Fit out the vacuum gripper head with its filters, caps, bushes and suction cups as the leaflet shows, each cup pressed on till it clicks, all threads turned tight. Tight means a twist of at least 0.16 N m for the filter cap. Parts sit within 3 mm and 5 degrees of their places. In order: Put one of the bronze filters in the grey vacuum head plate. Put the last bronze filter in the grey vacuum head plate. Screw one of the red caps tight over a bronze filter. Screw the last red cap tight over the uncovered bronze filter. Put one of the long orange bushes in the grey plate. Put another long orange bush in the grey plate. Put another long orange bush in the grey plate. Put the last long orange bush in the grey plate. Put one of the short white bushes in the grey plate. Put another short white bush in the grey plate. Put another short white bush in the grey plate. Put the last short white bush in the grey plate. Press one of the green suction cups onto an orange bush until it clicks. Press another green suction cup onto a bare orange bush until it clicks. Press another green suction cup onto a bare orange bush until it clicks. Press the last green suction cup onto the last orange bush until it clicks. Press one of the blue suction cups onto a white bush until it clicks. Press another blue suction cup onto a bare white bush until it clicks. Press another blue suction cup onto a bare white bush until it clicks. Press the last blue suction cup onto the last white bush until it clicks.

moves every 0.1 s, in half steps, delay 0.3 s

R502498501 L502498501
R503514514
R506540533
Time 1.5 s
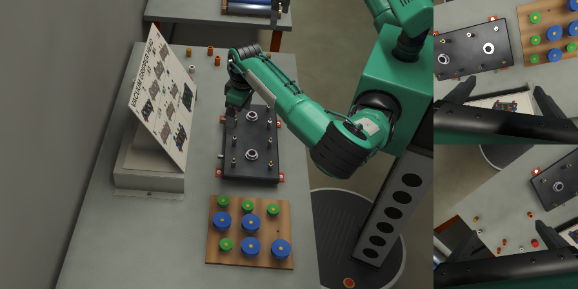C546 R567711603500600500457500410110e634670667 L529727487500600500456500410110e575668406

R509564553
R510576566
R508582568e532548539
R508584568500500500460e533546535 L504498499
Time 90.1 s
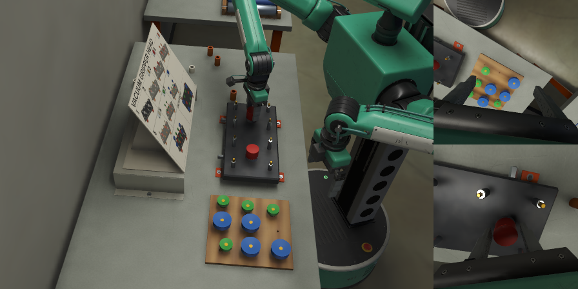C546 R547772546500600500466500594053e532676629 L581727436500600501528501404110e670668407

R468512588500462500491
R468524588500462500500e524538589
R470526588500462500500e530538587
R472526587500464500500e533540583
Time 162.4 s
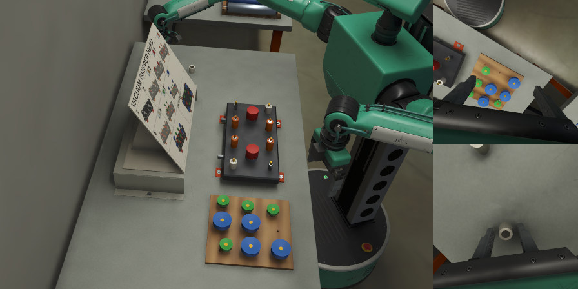C546 R456789637500600499465499406044e541713672 L581727436500600500528500404110e670669407

hold
hold
hold
hold
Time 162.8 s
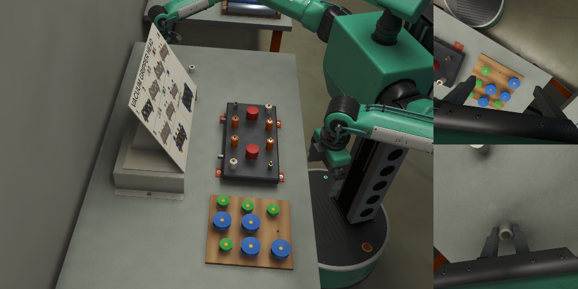C546 R456790637500600499465500406023e541713672 L581727436500600500528500404110e670669407

R507462496
R517428492
R544418479
R576436465e533468535
R596458454
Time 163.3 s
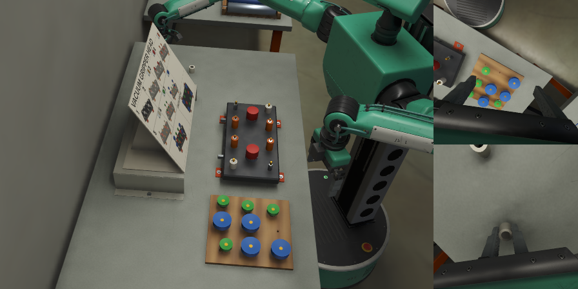C546 R457785636500600499465499406023e542713673 L581727436500600500528500404110e670669407

R605476450
R609486449
R609488449
R609488449
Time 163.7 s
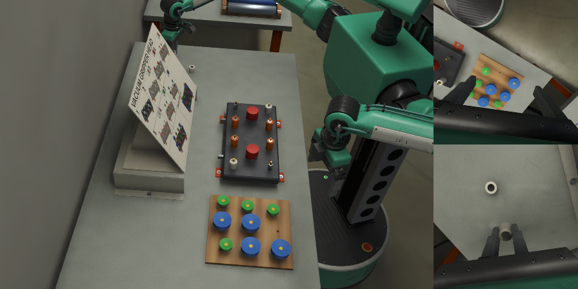C546 R472773629499600500465500406023e549706681 L581727436500600500528500404110e670669407

R607488449
R608488447e518496516
R608488445e510492508
R603486440e500488498
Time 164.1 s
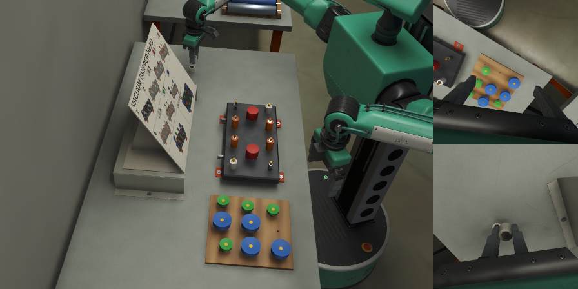C546 R494771619499600500465500406023e556707688 L581727436500600500528500404110e670669407

R594486432e484486483
R582486416e462482464
R569486405e448470447
R553488396
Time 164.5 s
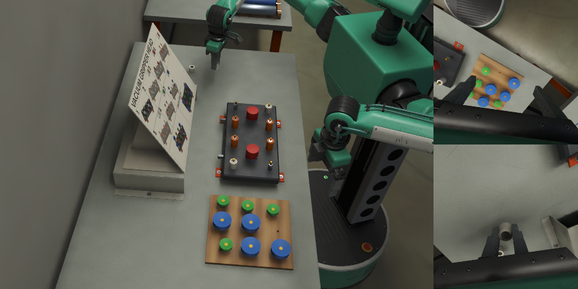C546 R516768607499600500465500406023e559706690 L581727436500600500528500404110e670668407

R541486391
R538486388
R538486388498500500500e437464394
R538486388e444464388
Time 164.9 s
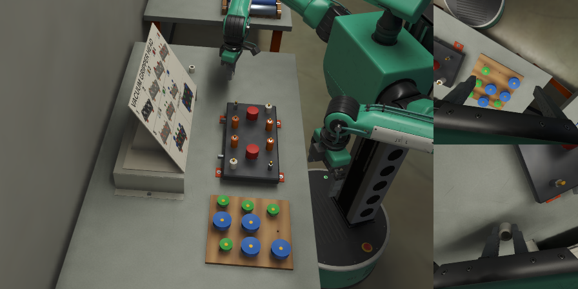C546 R528766587500600500465500406023e549700680 L581727436500600500528500404110e670668407

R536486388e449470385
R536486388e456476381
R537486390e465478383
R537486390e472482379
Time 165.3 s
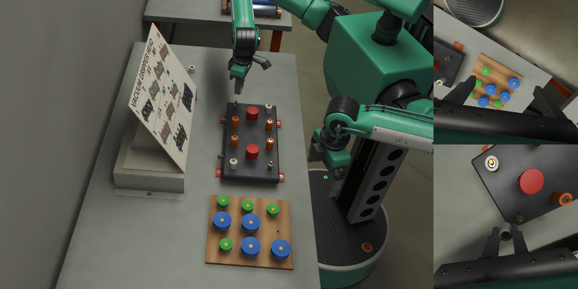C546 R536763563500600500465500406023e536693658 L581727436500600500528500404110e670668407

R535486391e481484379
R535486392
R537486392
R537486390
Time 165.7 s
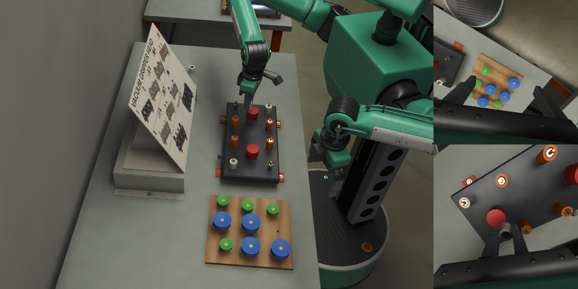C546 R543761540500600500465500406023e528688633 L581727436500600500528500404110e670668407

R535486392e511492384
R535484392
R535486392
R535498392
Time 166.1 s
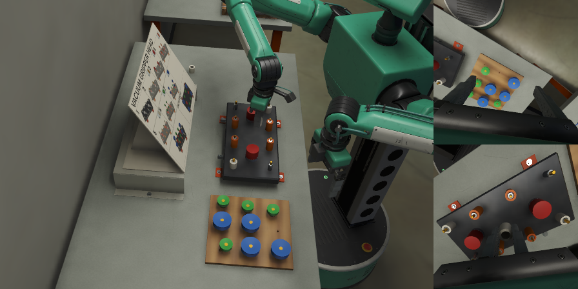C546 R551758517500600500465501406023e527686608 L581727436500600500528500404110e670668407

R533512399499500502500
R524534430
R512548466
R502538491e502516483
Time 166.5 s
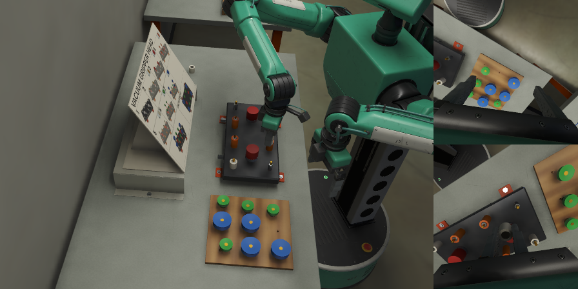C546 R558757494501600501465501406023e531685585 L581727436500600500528500404110e670668407

R500514502e501506494
Re501498498
hold
hold
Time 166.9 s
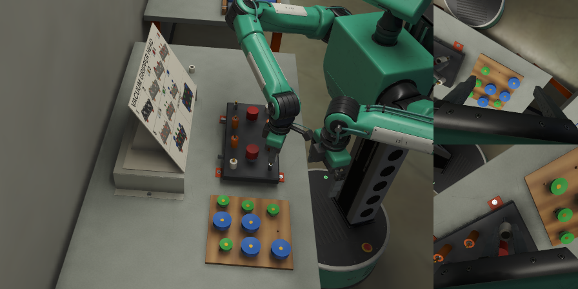C546 R560765486500600500465500406023e533690574 L581727436500600500528501404110e670668407

hold
hold
R501498504
R501498506
hold
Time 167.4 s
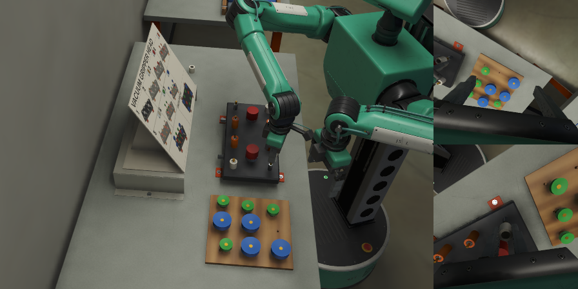C546 R560765486500600500465500406023e534689574 L581727436500600501528501404110e670668407

R501498504
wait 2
R499508502
R499516502
R499524502
